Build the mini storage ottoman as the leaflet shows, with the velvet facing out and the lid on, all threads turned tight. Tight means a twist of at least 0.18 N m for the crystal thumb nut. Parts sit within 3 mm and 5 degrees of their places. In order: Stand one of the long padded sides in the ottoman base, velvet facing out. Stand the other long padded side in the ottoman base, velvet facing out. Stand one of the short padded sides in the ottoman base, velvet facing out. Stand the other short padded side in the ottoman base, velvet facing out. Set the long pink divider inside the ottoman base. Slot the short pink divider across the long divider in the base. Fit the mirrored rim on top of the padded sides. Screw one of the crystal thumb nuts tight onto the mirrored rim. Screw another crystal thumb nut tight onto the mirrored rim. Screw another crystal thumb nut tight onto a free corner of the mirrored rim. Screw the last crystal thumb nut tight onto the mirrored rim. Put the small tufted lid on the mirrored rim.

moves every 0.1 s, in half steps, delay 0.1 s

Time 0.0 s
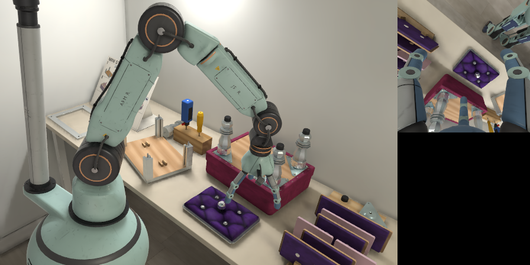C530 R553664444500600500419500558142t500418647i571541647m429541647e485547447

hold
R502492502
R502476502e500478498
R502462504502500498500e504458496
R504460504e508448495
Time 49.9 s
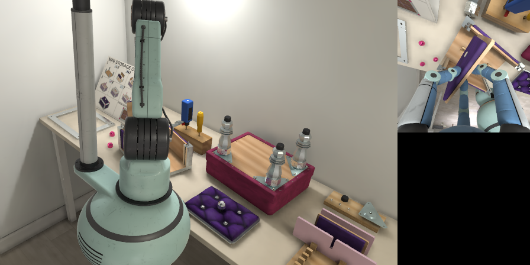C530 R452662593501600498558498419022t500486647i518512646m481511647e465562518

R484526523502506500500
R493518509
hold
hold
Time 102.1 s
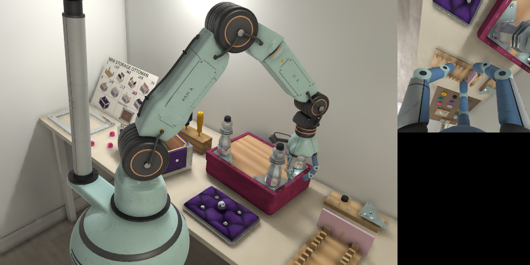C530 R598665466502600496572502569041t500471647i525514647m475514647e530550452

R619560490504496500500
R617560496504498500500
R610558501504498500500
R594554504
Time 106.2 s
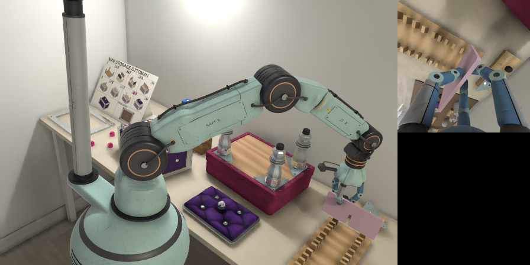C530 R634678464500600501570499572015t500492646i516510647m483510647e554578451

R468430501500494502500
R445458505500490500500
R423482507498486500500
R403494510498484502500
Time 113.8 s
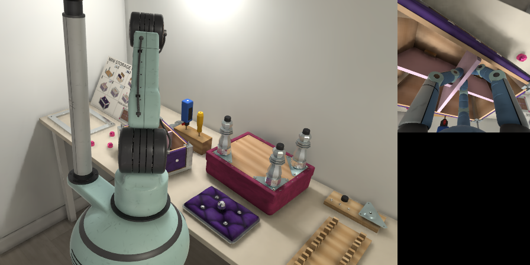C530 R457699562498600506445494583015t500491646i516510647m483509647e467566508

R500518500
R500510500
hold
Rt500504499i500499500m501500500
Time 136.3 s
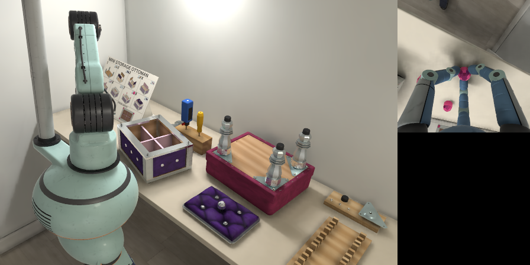C530 R390722589500600500431500572019t500484646i516509646m484509646e404578559

R500448500
R500420500
R500398500
R500386500
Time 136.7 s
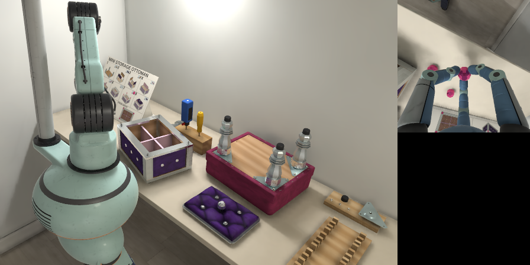C530 R390705589500600501431499572019t500484646i516509646m484509646e407565551

R502384498
R510400497498498500500
R525420494
R547446486498498500500
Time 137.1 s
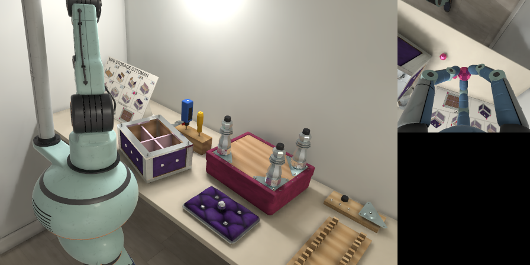C530 R392683588500600500430500571019t500484646i516509646m484509646e413551538

R570470480500496500500
R591488474500494500500
R607498467498494500500
R616502464498492498500
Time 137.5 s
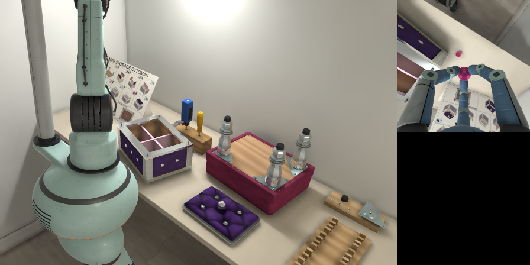C530 R411679582499600500427499569019t500484646i516509646m484509646e424545532

R620500464500492498500
R620500464500494498500
R622500462500494498500t500511495i483493491
R620502464498492498500
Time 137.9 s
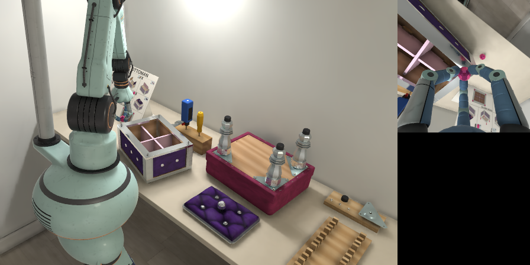C530 R438679574499600500424499564019t500484646i516509646m484509646e436542527

R622500464498492498500
R624500462498492498500
R622500464500492498500
R622502464500492498500
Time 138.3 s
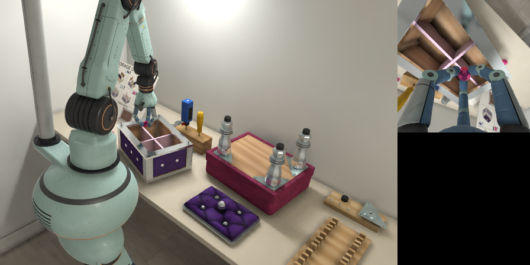C530 R465679565499600500420499559019t500484646i516509646m484509646e448542522

R620502464498494498500
R624500464498494498500
R619500466500492498500
R603502471500494498500
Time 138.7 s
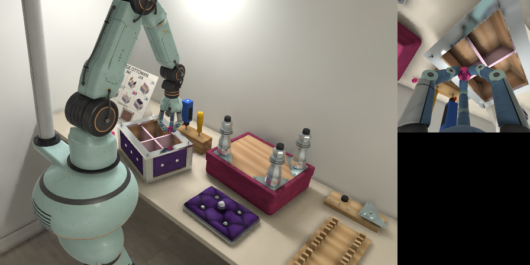C530 R491679557499600500416499555019t500484646i516509646m484509646e460544519

R586506475498496498500
R558516485498496498500
R531526493
R512518497
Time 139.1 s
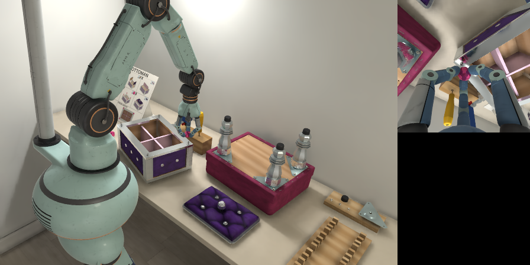C530 R504682553499600500415499553019t500484646i516509646m484509646e468548519

hold
R500500500m517492491
hold
R500502500
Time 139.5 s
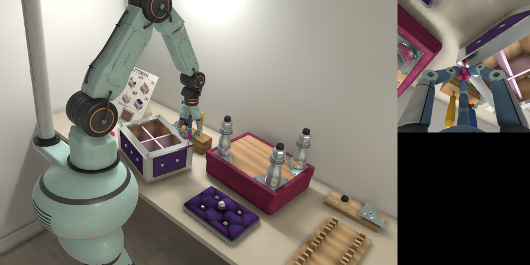C530 R505683553500600500415500553019t500484646i516509646m484509646e469548520

R500504500
R498508498
R498510498
R500510498
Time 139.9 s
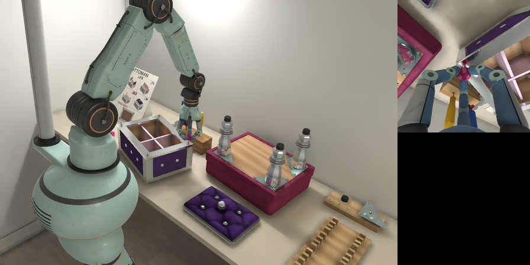C530 R504684552500600500415500553019t500484646i516509646m484509646e469549520

R500510500
R500508500
R500508500
R500508500
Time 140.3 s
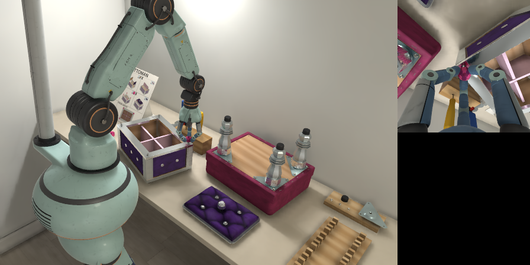C530 R504686552500600499415500553019t500484646i516509646m484509646e470550521

R500506500
R500506500
R500508500
R500508500
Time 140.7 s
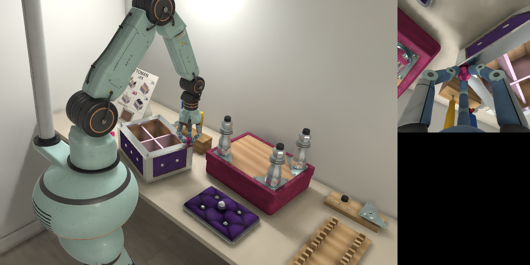C530 R504688552500600500415500553019t500484646i516509646m484509646e471551522

R500508500
R498508500
R500500500
hold
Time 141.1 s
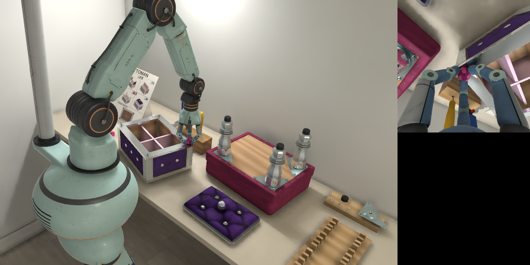C530 R505688552500600500415500553019t500483646i516509646m484509646e471551522

hold
hold
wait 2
R498500500500544500500
R498502500500588498500
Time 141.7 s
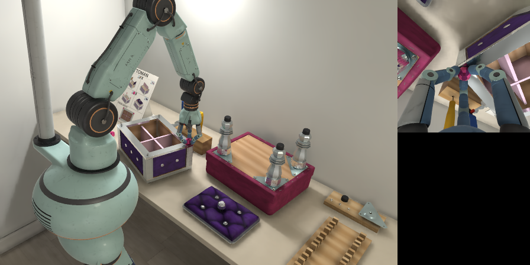C530 R504688552500600500423500563019t500483646i516509646m484509646e471551522

R500502500500602498500
R500500500500602500500
R500500502500602500500
R500502502500604500500
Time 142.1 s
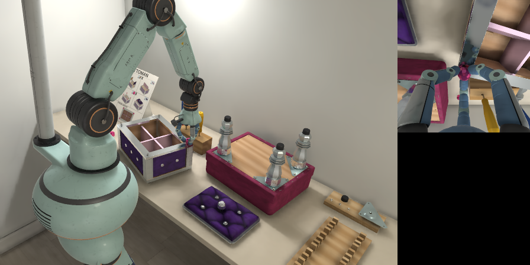C530 R504688552500600499490501599019t500483646i516508646m484509646e471551522

R500502502500606500500
R500500502500604500500
R500500502500602500500
R502502502500602498500
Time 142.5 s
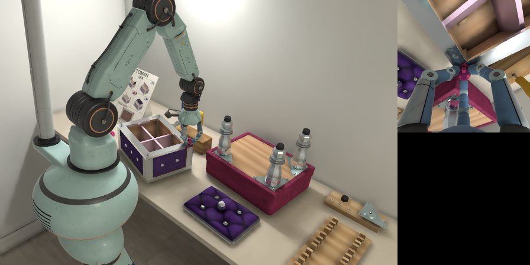C530 R504688552500600499564501577019t500483646i516508646m484509646e471551522

R502502500500602498500
R502500500502606498500
R502502500502604500500
R502502500500604500500
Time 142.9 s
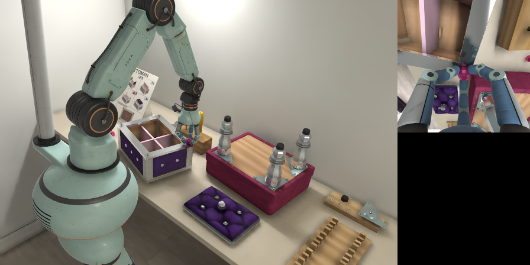C530 R504688552500600500600500509019t500483646i516508646m485509646e471551522

R502500500500604500500
R502500500500604498500t500511495i482495491
R502502500500604498500
R502502500500604500500
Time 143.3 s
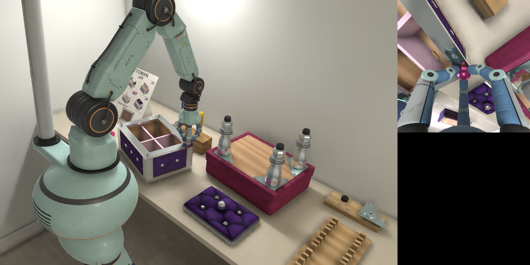C530 R504688552500600499576500435019t500483646i516508646m484509646e471551522

R502500498500604500500
R502500498500602498500
R502502498500604498500
R502502498500604500500
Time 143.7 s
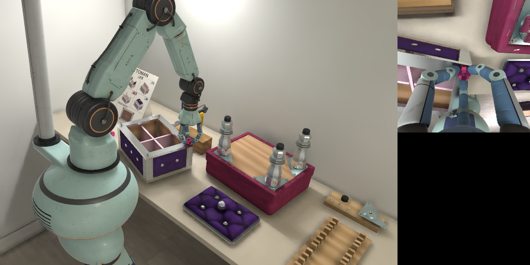C530 R504688553500600500508500400019t500483646i516508646m484509646e471551522

R502500498500604500500
R500500498500596500500
R500502498500562500500
hold
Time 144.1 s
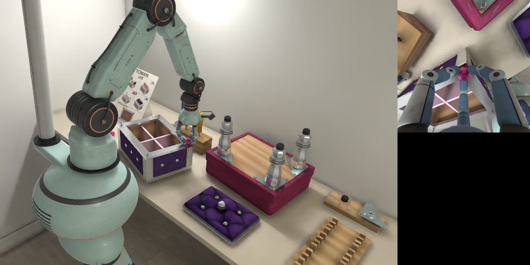C530 R504688553500600500446500416019t500483646i516509646m484509646e471551522

hold
hold
R500500498498496500500t500506498i491497497m509495496
R500500498498486500500t500501500i499500500m501500500
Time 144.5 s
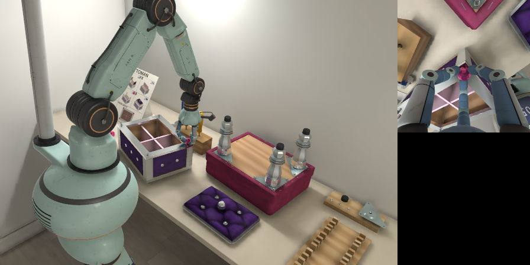C530 R504688553500600499445499416020t500483646i516509646m484509646e471551522

R500502498500450500500t500498500i502501500m498501500
R500502498500412500500t500496500i504502500m497502500
R500502498500394500500t500494500i505503500m496503500
R500500500500390500500t500494499i504502500m497503500
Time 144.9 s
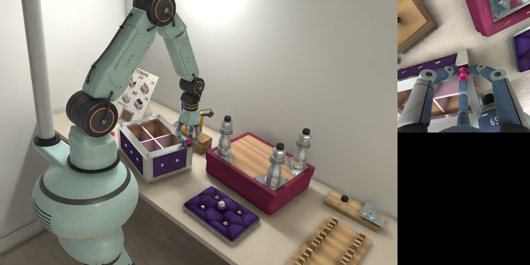C530 R504689552500600499499499400028t500478647i519511646m480510646e471551522

R500500500500392500500t500496500
R500500500500390502500t500499500
R500500500500392502500
R500500500500394500500
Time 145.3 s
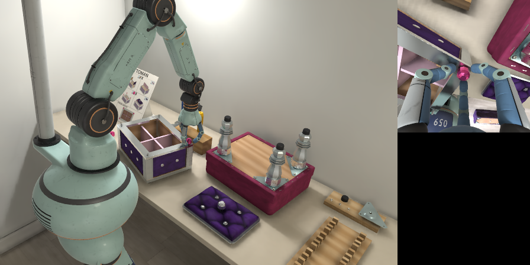C530 R504689552500600499573500432034t500475647i521512646m478512647e471551522

R500500500500394500500
R500500502500392502500
R500500500500390502500
R500500500500394500500
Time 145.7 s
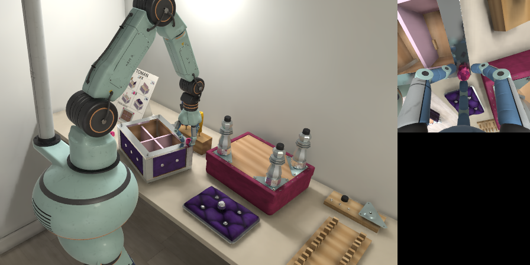C530 R504689552500600499600500507033t500475647i521512646m478512647e471551522

R500500500500392500500
R500500500500390500500
R500500500500392500500
R500500500500392502500
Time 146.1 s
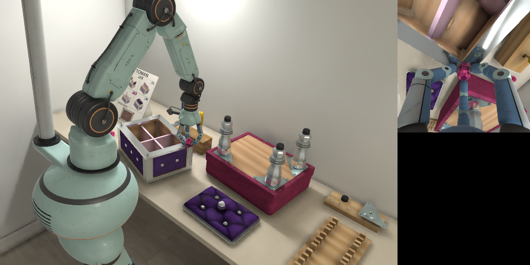C530 R504689552500600500562500578033t500475647i521512646m478512647e471551522

R500500500498394502500
R500500500498394500500
R500500500500392500500
R500500500500392500500
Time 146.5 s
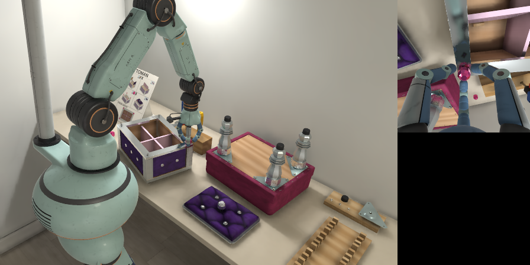C530 R504689552500600499486501599033t500475647i521512646m478512647e471551522

R500500500500392500500
R500500500500392502500
R500500500500390502500
R500500500500392500500
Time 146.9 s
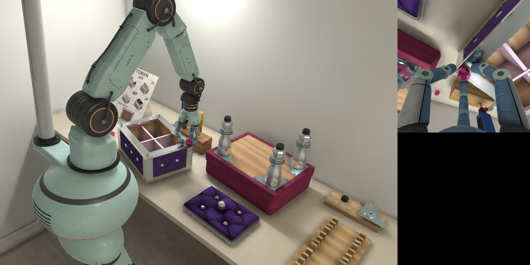C530 R504689552500600499417500556033t500475647i521512646m478512647e471551522

R500500500500394500500
R500500500500390500500
R500500500500390500500
R500500500500400500500
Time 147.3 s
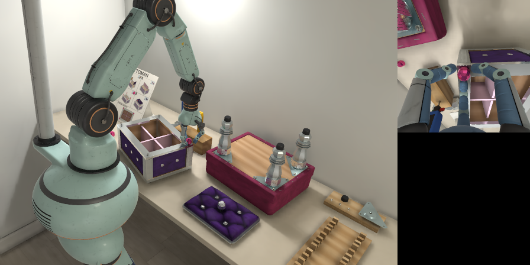C530 R504689552500600500402500478033t500475647i521512646m478512647e471551522

R500500500500436500500
hold
hold
hold
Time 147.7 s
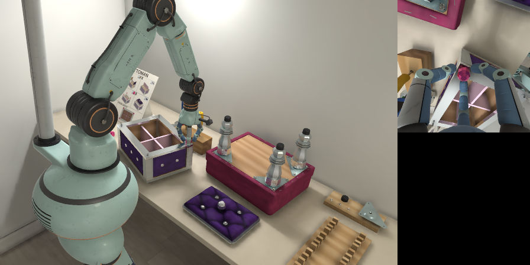C530 R504689552500600500413500451033t500475647i521512646m478512647e471551522

R500500500500502500500t500505500i492496500m504498500
R500500500500506500500
R500500500500508500500t500505500i496498500m504498500
R500500500500506500500t500505500i500501500m504497500
R500500500500506500500t500505500i501501500m504497500
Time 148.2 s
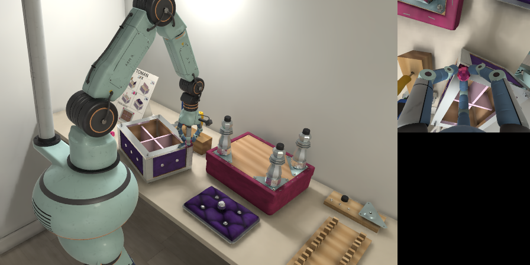C530 R504689552500600500411500455024t500480647i517509647m482511647e471551522

R500500500500514500500t500502499i496498498m503498498
R500500500500550500500t500506496i489494495m510495494
R500500500500588500500t500511494i484491492m515491491
R500500500500604500500t500510495i486493493m513492493
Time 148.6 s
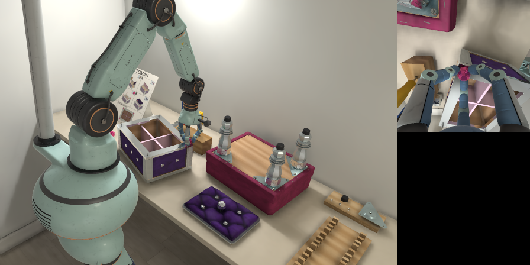C530 R504689552500600500402500482021t500482646i516508646m484510646e471551522

R500498500500606500500t500511495i484493492m514491492
R500498500500606500500
R500498500500606498500i483493492
R500498500500608498500m514491492
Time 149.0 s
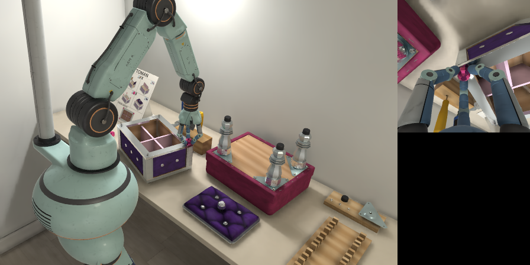C530 R504689552500600499418500558020t500483646i516508646m484509646e471551522

R500498500500610500500
R502498500500606500500
R502498500500608500500
R500498500500606498500
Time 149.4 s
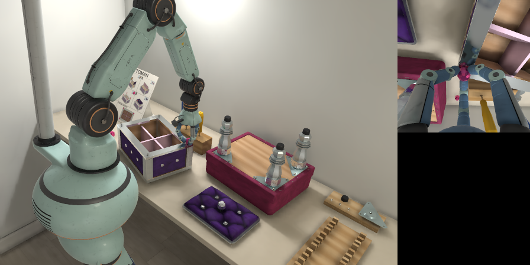C530 R504689552500600499487501599020t500483646i516508646m484509646e471551522

R502498500500606498500
R502498500500608500500
R502498500500608500500
R502498500500606498500
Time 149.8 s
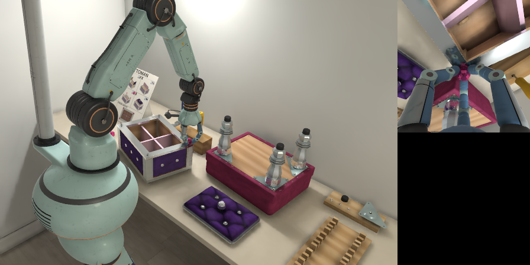C530 R504689552500600499563501577020t500483646i516508646m484509646e471551523

R502498500500610498500
R502498500500608498500
R502498498500606498500
R500498498500608498500
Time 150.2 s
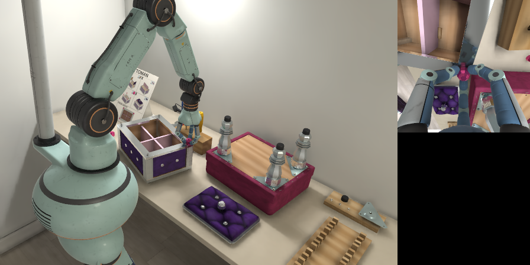C530 R504689553500600499600500507019t500482646i516508646m484509646e471551523

R500498498500608500500t500512494i483495491m514491492
R500498498500608500500
R500498498500608498500
R500498498500608498500
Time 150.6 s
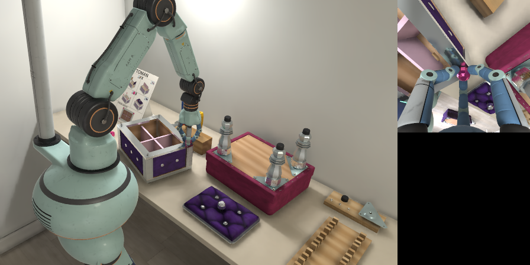C530 R504689553500600499573500432019t500482646i515508646m483508646e471551523

R500498498500608500500
R500498498500606500500
R500498500500608498500
R500498500500608498500
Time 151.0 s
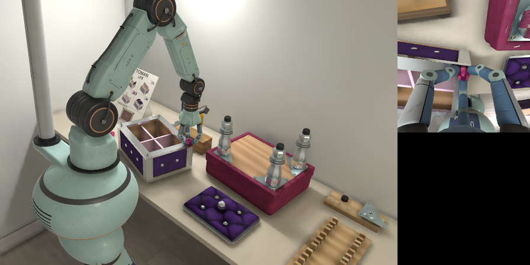C530 R505689552500600499499499400019t500482646i515509646m483508646e471551523

R498498500500598500500i485493492m515492492
R500498500500564500500
hold
Rt500509496i487494494m513493494
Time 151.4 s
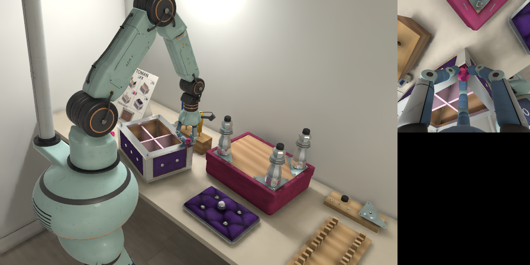C530 R505689552500600499445499417019t500483646i515509646m483508646e471551523

Rt500507497i489496495m510494495
hold
Ri489495495
R498496500m511494495
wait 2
R500498500500498500500t500506497i491496496m508496496
R500498500500488500500t500502499i497499499m503499499
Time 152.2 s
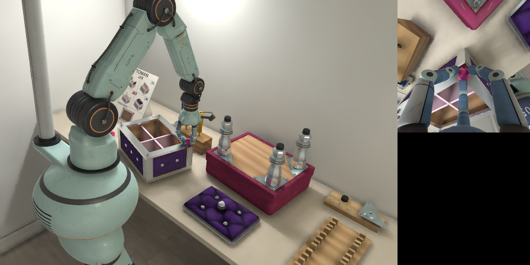C530 R504689552500600499445499416020t500482646i515509646m483509646e471551522

R500496500500450500500t500499500i501501500m499501500
R500498500500412500500t500497500i503501500m498502500
R498498500500396502500t500495500i505502500m496503500
R498500500500394502500
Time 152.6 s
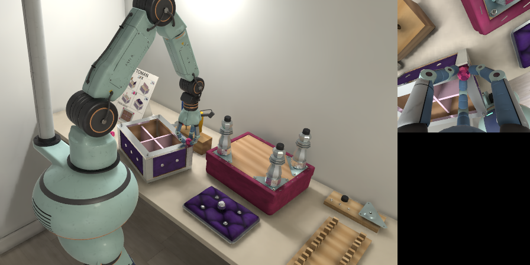C530 R504688552500600499488499401025t500480646i517510647m481510646e471551522

R500500500500392500500m498501500
R500500500500392500500t500498500i502501500
R500500500500390502500m500501500
R500500500500392502500
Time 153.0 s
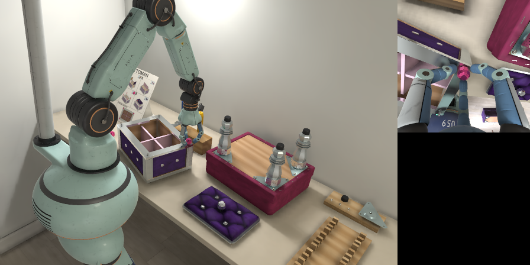C530 R504688552500600499565499424032t500476646i521512647m478512647e471551522

R502500500500392500500
R500500500500390500500
R500500500500394502500
R500500500500394502500
